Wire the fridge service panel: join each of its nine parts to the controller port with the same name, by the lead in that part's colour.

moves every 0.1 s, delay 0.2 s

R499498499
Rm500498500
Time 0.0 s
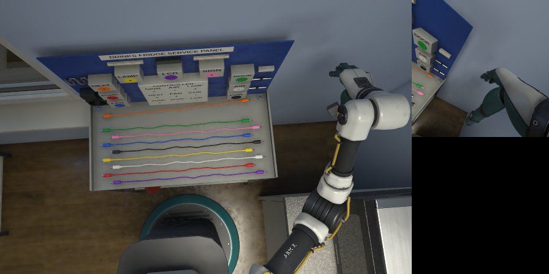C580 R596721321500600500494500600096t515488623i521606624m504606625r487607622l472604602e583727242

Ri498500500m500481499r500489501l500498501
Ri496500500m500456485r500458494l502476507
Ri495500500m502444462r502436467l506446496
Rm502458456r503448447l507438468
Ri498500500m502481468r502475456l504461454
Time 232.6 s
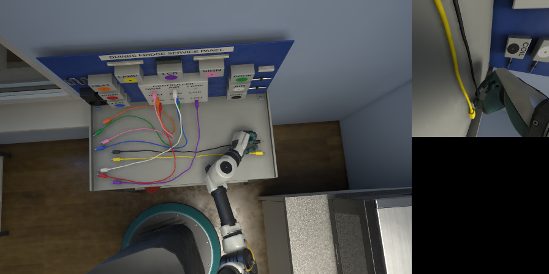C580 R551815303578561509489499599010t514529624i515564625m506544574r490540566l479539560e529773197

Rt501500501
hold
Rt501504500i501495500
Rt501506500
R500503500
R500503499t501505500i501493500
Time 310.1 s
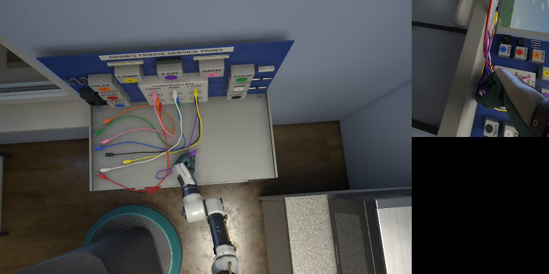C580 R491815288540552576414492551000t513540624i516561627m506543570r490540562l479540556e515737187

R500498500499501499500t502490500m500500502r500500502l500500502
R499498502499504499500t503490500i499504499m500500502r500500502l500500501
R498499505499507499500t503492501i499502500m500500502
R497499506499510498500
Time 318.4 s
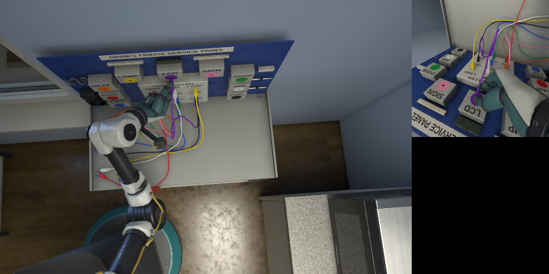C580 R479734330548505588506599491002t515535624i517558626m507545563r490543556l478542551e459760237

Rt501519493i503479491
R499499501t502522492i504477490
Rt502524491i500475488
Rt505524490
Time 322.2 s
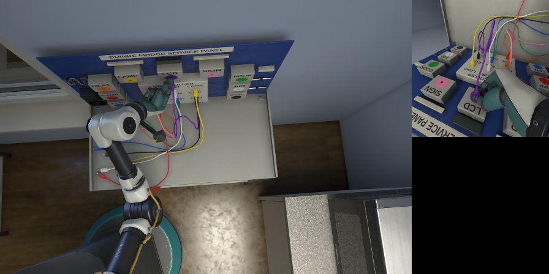C580 R479734334548505588506599491000t519537623i516557625m507545563r490543556l478542551e457759240

hold
R499499503
R500499504
R500498506
R500498508
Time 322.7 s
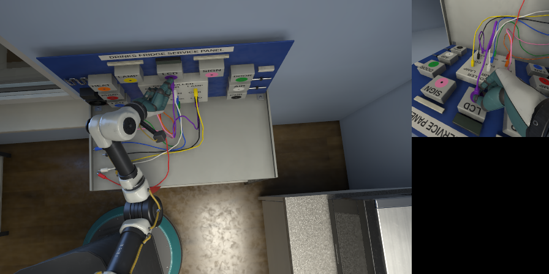C580 R479734334548505588506599491000t519537623i516557625m507545563r490543556l478542551e457759240

R500499509
R500499510
R499499510
R498499510
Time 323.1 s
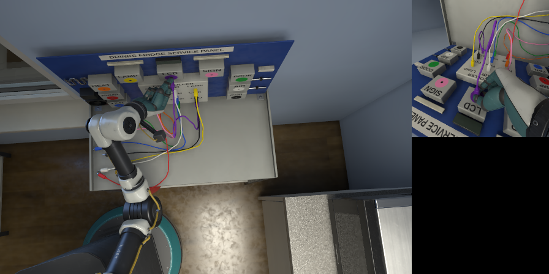C580 R479734334548505588506599491000t519537623i516557625m507545563r490543556l478542551e457758240

R497499510
hold
R498499508
R499499507
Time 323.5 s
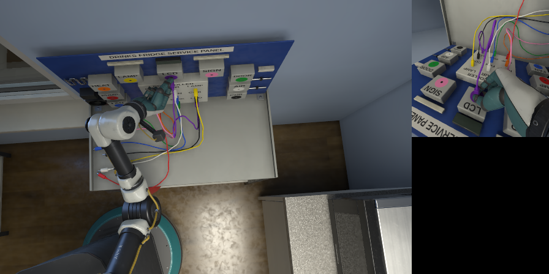C580 R479734335549505587506599491000t520537623i516557625m507545563r490543556l478542551e456758241

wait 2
R499499508t500535482i507463478
R498499509t501536480i508462476
R497499510
R497499511
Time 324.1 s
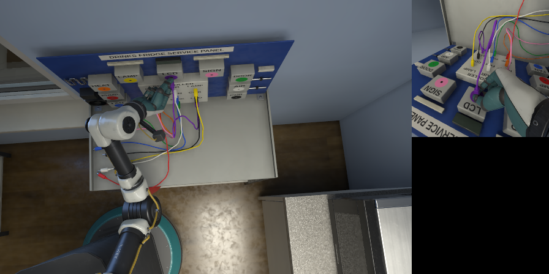C580 R479734335548505587506599491000t520537623i516557625m507545563r490543556l478542551e456758241

R499499511
R501499511
R502499511
R503499511
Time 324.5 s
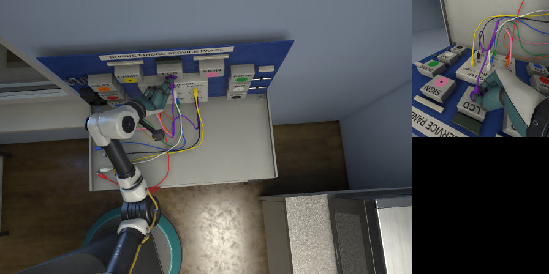C580 R478734335549506587506599490000t522538623i516558625m507545563r490543556l478542551e455758241

R502499510
R500499509
hold
hold
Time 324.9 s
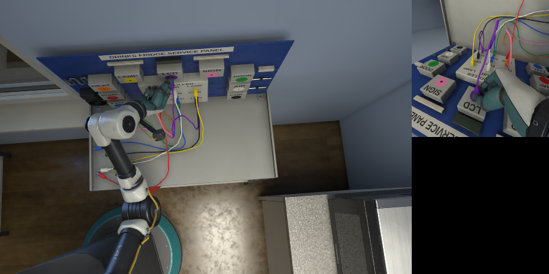C580 R478734335548506587506599490000t522538623i516558625m507545563r490543556l478542551e456758241

R501499504
R502499500
R502499497
R501499495
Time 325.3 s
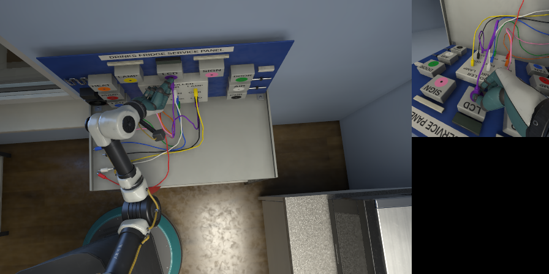C580 R478734335548506588506599490000t522538623i516558625m507545563r490543556l478542551e456758241

R501499496
hold
hold
Rt500519492i504479491
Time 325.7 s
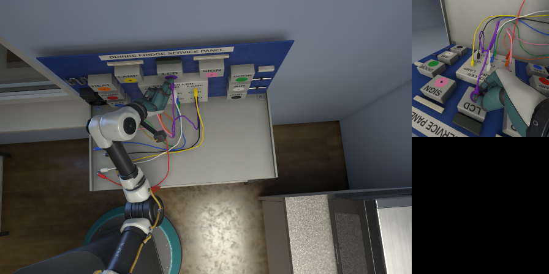C580 R479734334547505588506599491000t521537623i516558625m507545563r490543556l478542551e458759240

Rt501500500i500499500
Rt500498500i500502500
Rt500497500i499504500
Rt499495500i499505500m500500502r500499502l500499501
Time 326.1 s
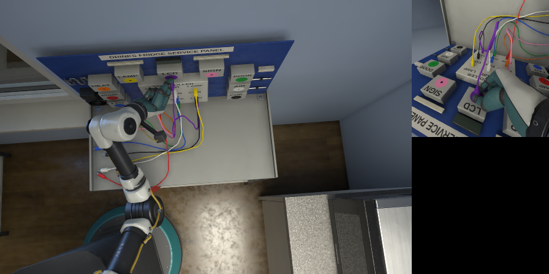C580 R479734334547505588506599491002t520535624i516559626m507545563r490543556l478542551e458759239

Rt497494500i500505499m499501504r501497503l501498505
Rt496496501i500503500m499500505r500498506l500499503
Rm499498508r500499504l501499506
Rm500497505
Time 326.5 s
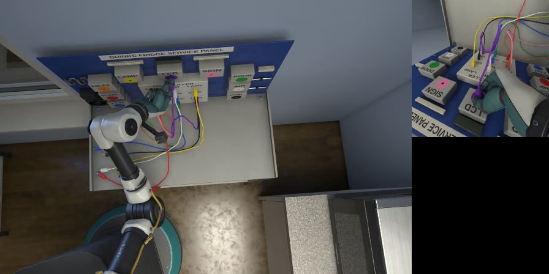C580 R480734334548505588506599491010t518530624i515564625m506546566r490541558l478540554e458759239

R499498498t499500500m500499504r500501504l501499504
R501498497502497499500m500500502
R503499494503492499500m500500502r500500502
R504499492505487498500m500500502r500500502
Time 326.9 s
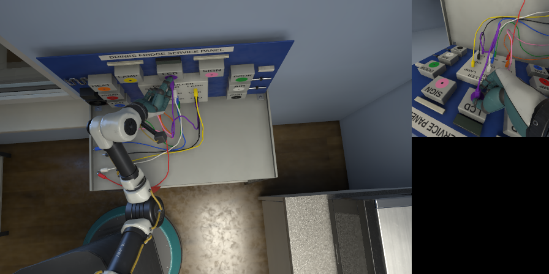C580 R479734334547505588506599491010t516529624i515565626m506543572r490541563l479540559e458759239

R505499491507484498500
R505499491507483498500r500500501
R504499492506485498500
R501499494504488499500
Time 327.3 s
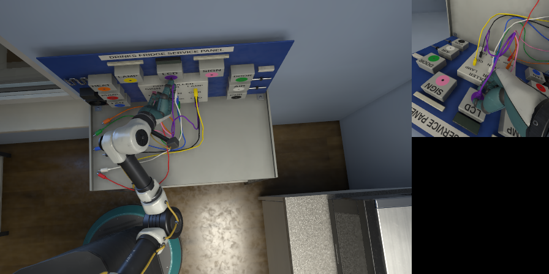C580 R481734331531497595509600500010t516529624i515565626m506543574r490541566l479539559e472760231

hold
R498499499500497500500
hold
hold
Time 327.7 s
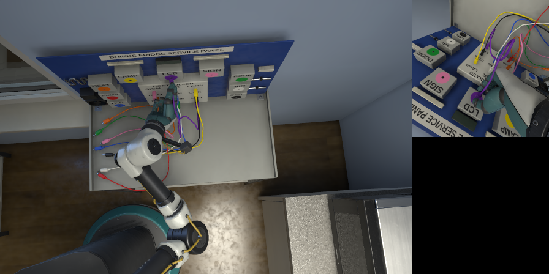C580 R481734329519492598510599506010t516529624i515565626m506543574r490541566l479539559e490755221

R499498499
hold
hold
hold
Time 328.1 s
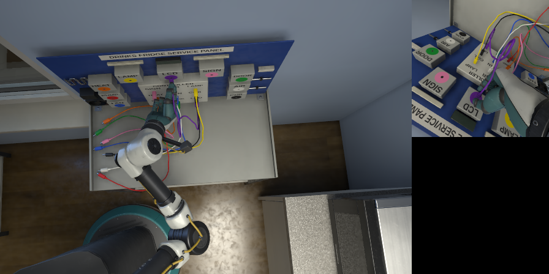C580 R481734330518493598510599506010t516529624i515565626m506543574r490541566l479539559e491754221

hold
hold
hold
R498499501
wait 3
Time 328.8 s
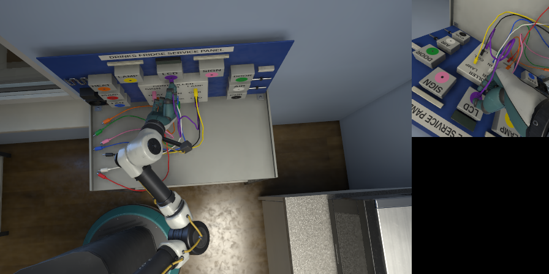C580 R481734330518493598510599506010t516529624i515565626m506543574r490541566l479539559e491755221

R498498499501500500500
R497498500502500500500
R496499500502501500500
R496499501
hold
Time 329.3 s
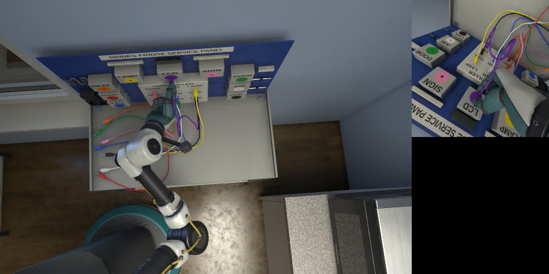C580 R481734330518491598510599507010t516529624i515565626m506543574r490541566l479539559e490755221

R498498500
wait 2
Rt499505500i500494500
hold
Ri501494500
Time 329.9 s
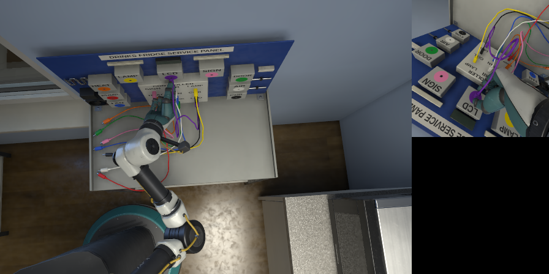C580 R480734330519491598510599507010t516529624i515565626m506543574r490541566l479539559e488757221

Rt500504500i501494500
Rt500504500i500499500
Rt501508498i501490497
Rt503523490i505475488m500500497r500500498l500500498
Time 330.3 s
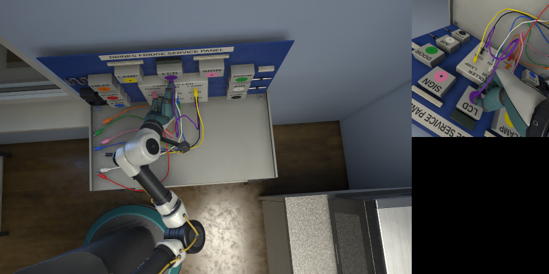C580 R480734330519491598510599507003t515533625i516559626m506543574r490541566l479539559e488757221

Rt505536481i508463478r500500497
Rt506539478i509461475m500500497l501500497
Rt506539478i509461475m500500497r500500497
Rm500500497r500500497l501501498
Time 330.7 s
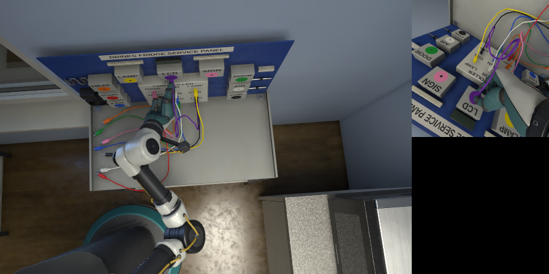C580 R480735330519491598510599507000t515536624i516557625m506543572r490541563l479539557e488757221

Rm500500497l500500498
Rm500500497r500500497l500500498
hold
Rm500500497r500501497l500501498
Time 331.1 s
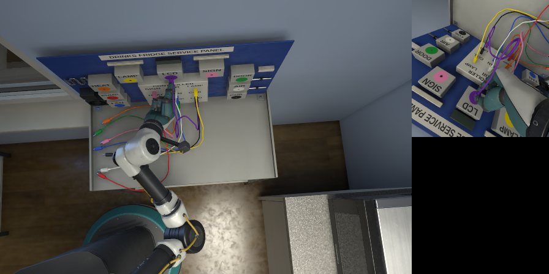C580 R480734330519491598510599507000t514536623i516557625m506544568r490541560l479540555e488757222

hold
R498497499497502500500t507537479m500500497l500501498
R496495499494504500500r499501498
R496495501495504499500
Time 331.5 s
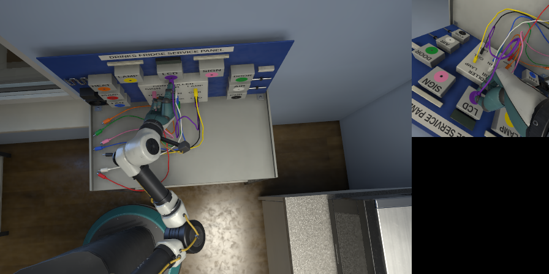C580 R480734330519491598510599507000t513537623i516557625m506544565r490541558l479541553e488757221

R496497503t509537479m500501498l500501499
R497498506
R498497508500500500500t509538479i509459475r500501499
R498496509498500500500
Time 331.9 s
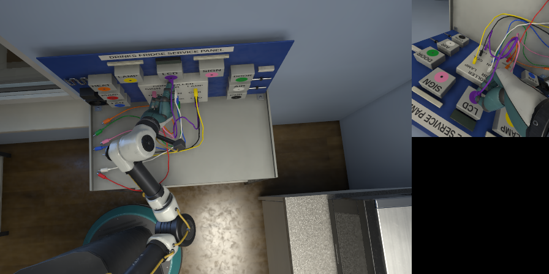C580 R480734330523496597511599501000t512537623i516557625m506544563r490542556l478541551e481759226

R498496509496499500500
R498498509499496500500
R499500509504494500500
R499501508507498500500
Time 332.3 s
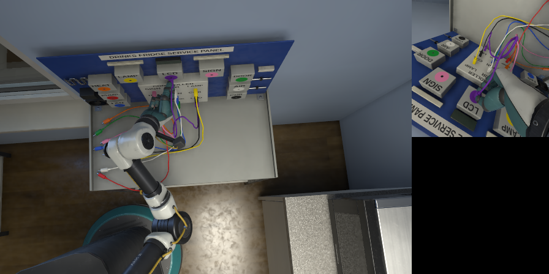C580 R480733331523500597511599497000t512538623i516558626m506545562r490543555l478542551e478758229

R497501508507503501500
R494499509503505500500
R494497509498504500500
R496496508497500500500
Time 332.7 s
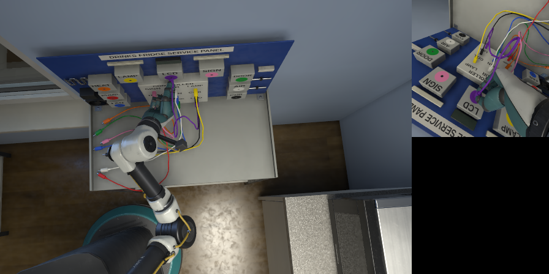C580 R480734331522494597510599504000t512538623i516558626m506545562r490543555l478542551e481759226

R498497508498497500500
hold
hold
R497498508501499500500
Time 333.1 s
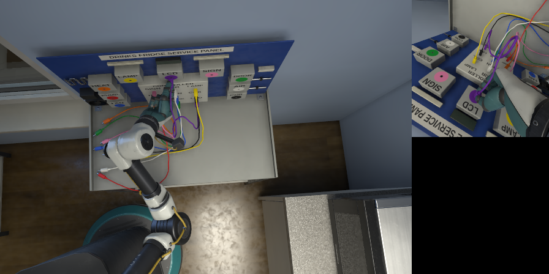C580 R479734331524497597511599500000t512538623i516558626m506545562r490543555l478542551e478759228

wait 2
R497498505501502500500
R497499503501505500500
R497499501
R497499500
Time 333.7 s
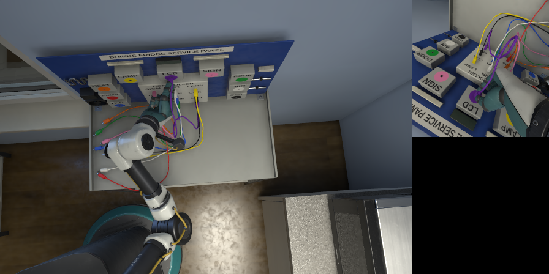C580 R479734331524497597511599501000t512538623i516558626m506545562r490543555l478542551e478759228

R498499499
hold
hold
Rt509537479
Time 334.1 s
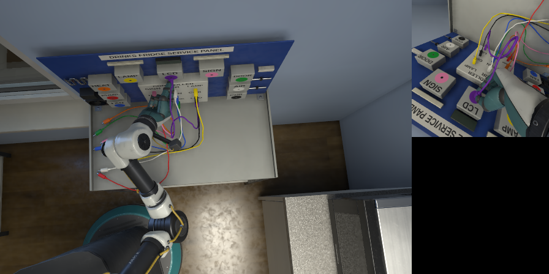C580 R479734331528496596511599501000t512538623i516558626m506545562r490543555l478542551e476760228

Rt507528487i506467483m500500502r500499502l500499501
Rt505509497i502487495m500499504r500499504l501499503
R498498500t503495501i499503499m500499509r500498508l501498507
R498498500t503493501i498505499m500499506r500499505l501499505
Rt503493501i499505499l500499502
Ri499504500m500500502r500500502l500500502
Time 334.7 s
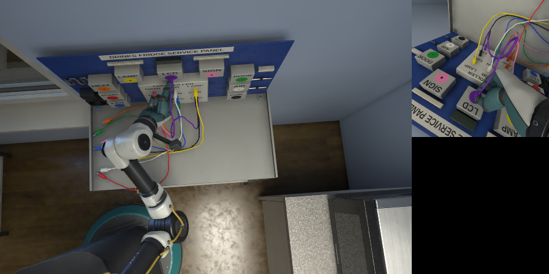C580 R479734331528496596511599501000t513536623i516559626m507544567r490541560l478540554e476760228

Rt501499501i500501501m500500502
Rt500501500m500500502r500500502
Rm500500502r500500502l500500501
R499498499500500499500m500500502
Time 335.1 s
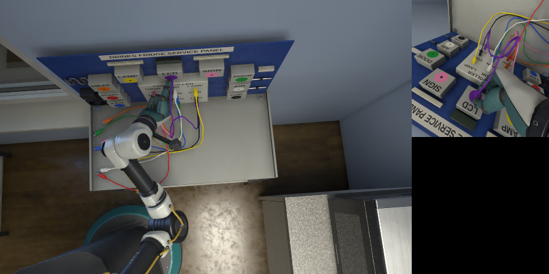C580 R479734331527496596511599501009t516530625i515564626m507543572r490541564l478540558e476760228

R500498499500499496500
R501498498500497494500l501499501
R501499498500497492500
R501499498501497493500
R501499499501498495500
